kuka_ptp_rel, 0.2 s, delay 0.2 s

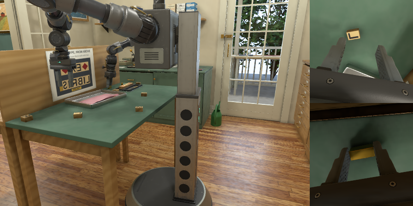R joints 85 48 -108 86 -61 -8 127, 573 -395 25, 17 0 -99, 2 -100 0, 40. L joints 120 46 -125 126 -68 8 76, 431 320 183, 0 0 -100, 100 1 0, 51. Torso joints 741. Base. Camera -250 1198 384, 26 -93 -28, -96 -26 -1

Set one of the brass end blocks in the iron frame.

R: PTP_REL {A1 0.98, A2 0.70, A3 0.43, A4 1.53, A5 -1.26, A6 -0.02, A7 0.76}
R: GRIP(34.6)
L: PTP_REL {A1 0.04, A2 0.07, A3 0.00, A4 0.11, A5 -0.01, A6 -0.03, A7 0.04}
